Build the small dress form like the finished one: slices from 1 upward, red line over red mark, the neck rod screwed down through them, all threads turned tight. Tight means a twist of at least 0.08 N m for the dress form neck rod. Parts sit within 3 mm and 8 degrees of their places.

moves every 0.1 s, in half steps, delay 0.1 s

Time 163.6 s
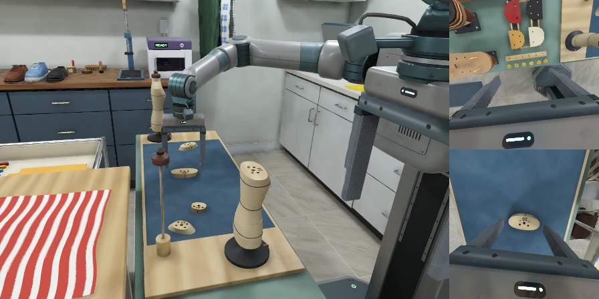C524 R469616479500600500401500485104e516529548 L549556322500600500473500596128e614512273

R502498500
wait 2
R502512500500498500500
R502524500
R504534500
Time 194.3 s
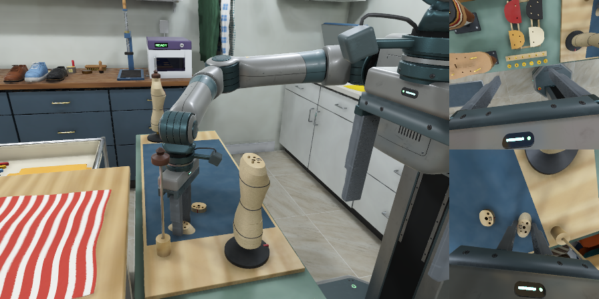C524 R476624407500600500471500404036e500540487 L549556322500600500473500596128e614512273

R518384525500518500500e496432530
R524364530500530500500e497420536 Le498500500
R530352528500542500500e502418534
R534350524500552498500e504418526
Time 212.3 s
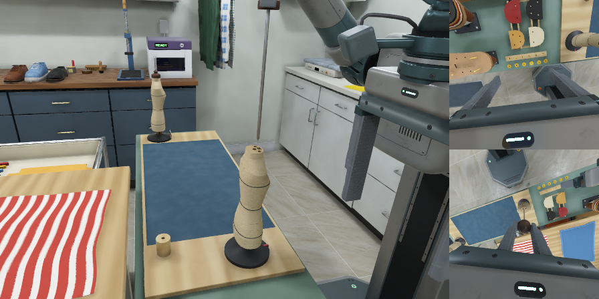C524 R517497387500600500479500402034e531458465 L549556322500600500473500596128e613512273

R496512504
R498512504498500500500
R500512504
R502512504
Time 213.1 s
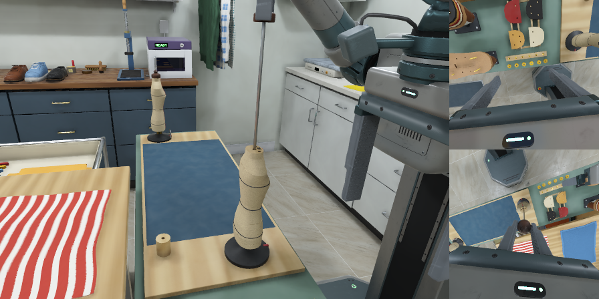C524 R516501387500600500479500402034e529460467 L549556322500600500473500596128e613512273

R504510502
hold
hold
hold
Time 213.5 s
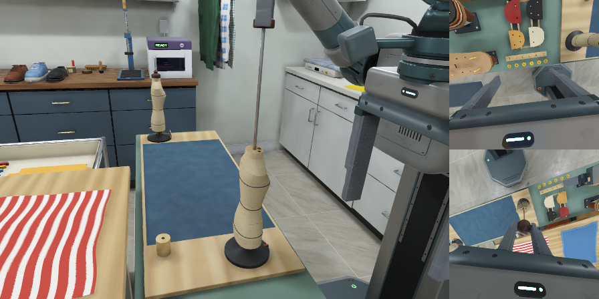C524 R516503387500600500479500402034e528461468 L549556322500600500473500596128e613512273

R502524504e494508502
R502552504500498500500e483518509
R502578506500484500500e469532512
R502586506500464500500e461544511
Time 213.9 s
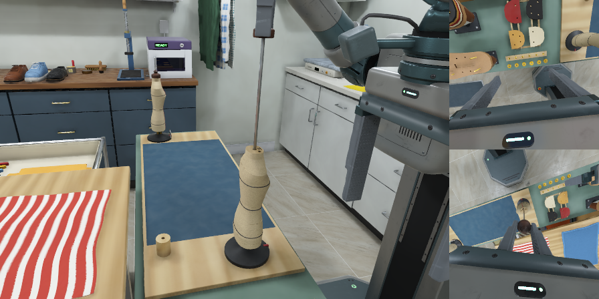C524 R516511387500600500481500402034e526463469 L549556322500600500473500596128e613512273

R500588506500440500500e455556509
R502588504500422500500e454562505
R502584502500410500500e454568501
R504582502500402500500e456570501
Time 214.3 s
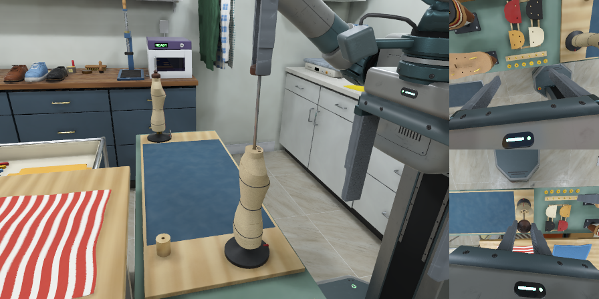C524 R516524387500600500515500401034e520470471 L549556322500600500473500596128e613512273

R502580504500398500500e458574499
R502580504500398498500e460574499
R502580504500400498500e464574497
R502582504500406498500e466574498
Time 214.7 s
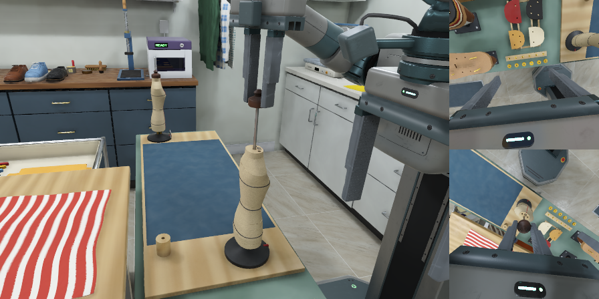C524 R516540387500600500573500432034e511484471 L549556322500600500473500596128e614512273

R504580504498418500500e470572500
R502576504498436500500e476560500
R502558504500460500500e484544499
R502540504500480500500
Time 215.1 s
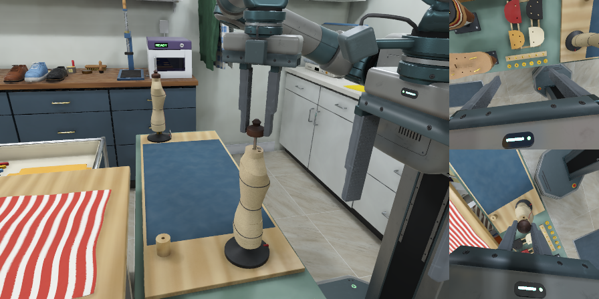C524 R516554387500600500595500468034e507495472 L549556322500600500473500596128e614512273

R502520502
R502508502
hold
hold
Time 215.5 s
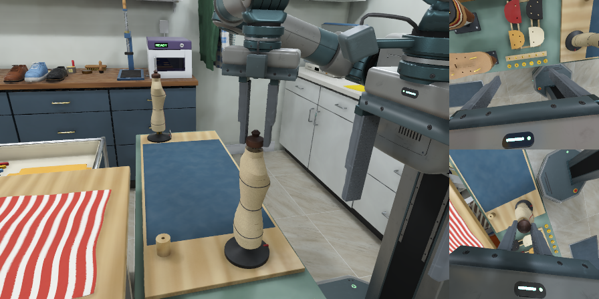C524 R516556387500600500596500470034e506497472 L549556322500600500473500596128e614512273

hold
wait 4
R502498502500516500500
R502500500500546500500
R502502500500576500500
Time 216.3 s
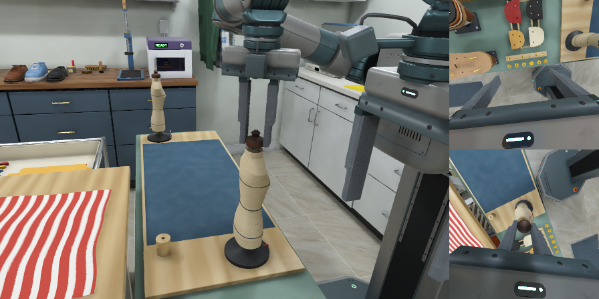C524 R516556387501600500592499462034e507496472 L549556322500600500473500596128e614512273

R502502500500592502500
R502502502500596502500
R502502502500598500500
R500502502500598500500
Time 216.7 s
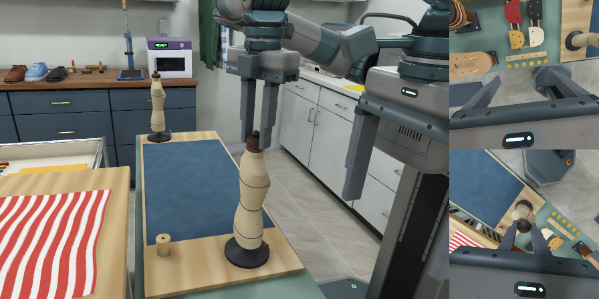C524 R516557387500600500565500424034e507495472 L549556322500600500473500596128e614512273

R500502502500598500500
R500502500500598500500
R502502502500598500500
R502502500500598500500
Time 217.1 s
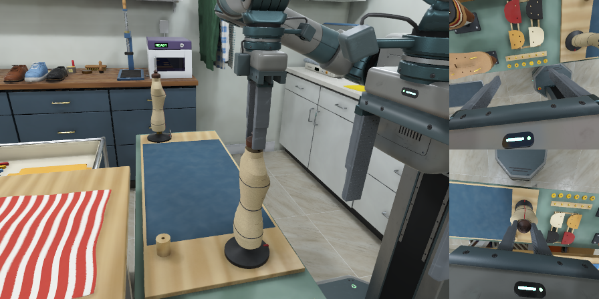C524 R516557387500600500505500400034e508491472 L549556322500600500473500596128e614512273

R502502502500598500500
R500502502500598500500
R500502500500596500500
R500500500500596500500
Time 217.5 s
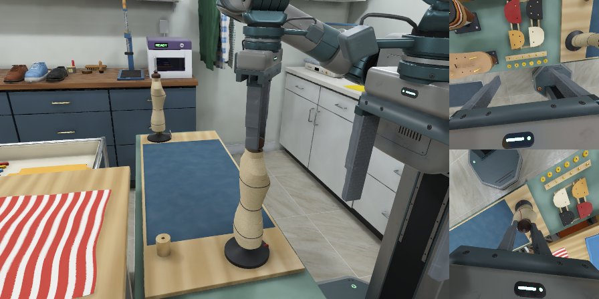C524 R516557387500600500456500410034e509489472 L549556322500600500473500596128e614512273

R502502500500598500500
R502502502500598500500
R502502502500598500500
R500502502500598500500
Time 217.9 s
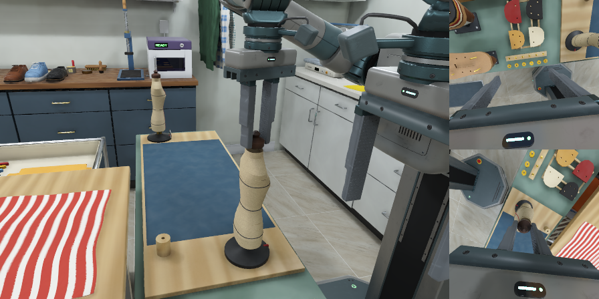C524 R516557387500600500414500448034e511485472 L549556322500600500473500596128e614512273

R500500502500598500500
R500502502500598500500
R500502502500598500500
R500502502500598500500
